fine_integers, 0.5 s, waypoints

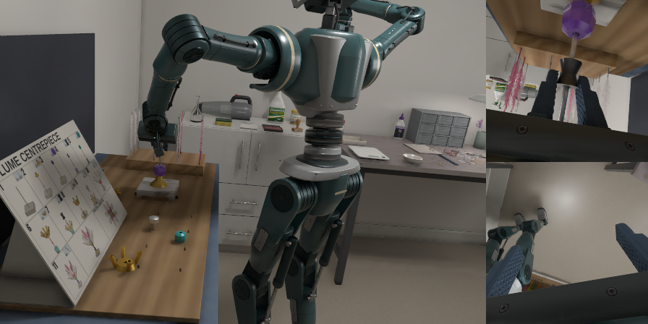R 313 -475 502, 0 0 -100, 0 -100 0, 110. L 322 377 171, 57 -48 -67, 65 76 0, 23. Base. Camera -784 1070 548, 69 -66 -30, -66 -74 11
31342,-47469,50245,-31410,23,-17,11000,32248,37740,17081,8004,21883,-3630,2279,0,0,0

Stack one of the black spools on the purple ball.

31345,-47472,50233,-31411,28,-21,11000,32231,37744,13411,8005,21933,-3571,0,-28,18,2
